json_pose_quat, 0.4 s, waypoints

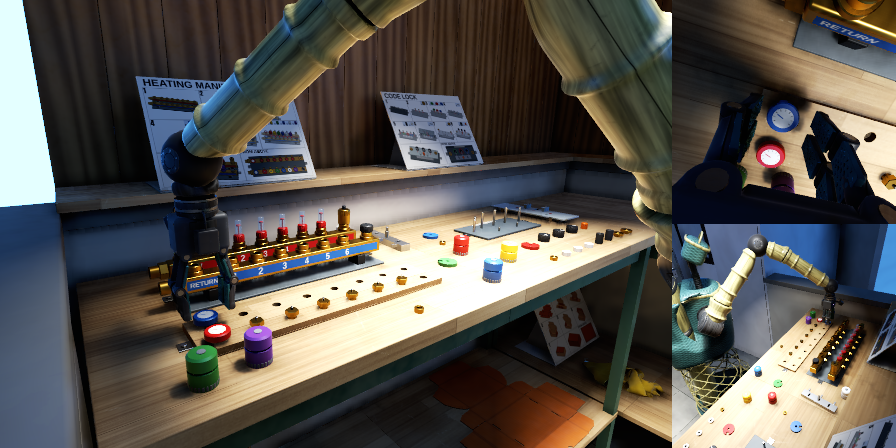R 805 -302 937, 0 0 -100, -79 -62 0, 58. Base. Camera 555 282 1218, 6 -97 -25, -100 -6 0
{"arm": {"position": [0.805, -0.302, 0.937], "rotation": [0.001, 0.899, -0.438, -0.001], "gripper": 0.058}, "base": [0.000, 0.000, 0.000]}

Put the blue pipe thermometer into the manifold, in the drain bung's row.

{"arm": {"position": [0.807, -0.301, 0.923], "rotation": [0.002, 0.900, -0.436, -0.003]}}
